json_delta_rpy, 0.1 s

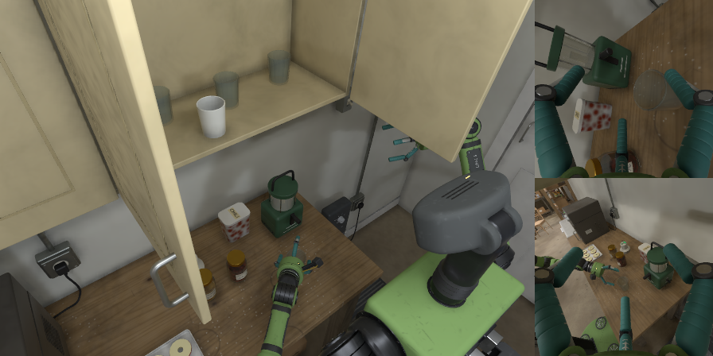R 445 -318 508, 50 84 -21, 85 -43 31, 102. L 490 -24 143, 61 -70 -37, -78 -43 -46, 102. Camera -23 464 1166, 59 -42 -69, -58 -81 0

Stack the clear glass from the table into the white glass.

{"left": {"position": {"x": 3.0, "y": -4.5, "z": -8.1}}}
